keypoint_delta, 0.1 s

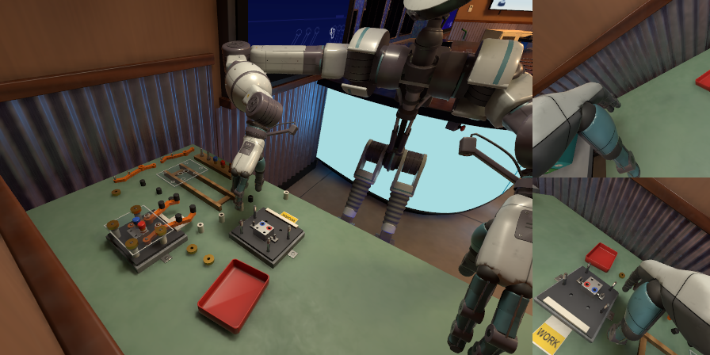R -32 491 630, 3 100 -3, -53 -1 -85, 55, tips 22 7 154, 22 112 155, 8 54 93. L 311 359 222, -1 100 0, 55 1 84, 119, tips 21 14 152, 30 -130 154, 6 -130 154. Base. Camera 600, 2 56 83, 100 -4 0

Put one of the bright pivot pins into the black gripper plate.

R474499547489499492512500510t500511500i500491500m501500500 L500500500501500499501501499 B500500500
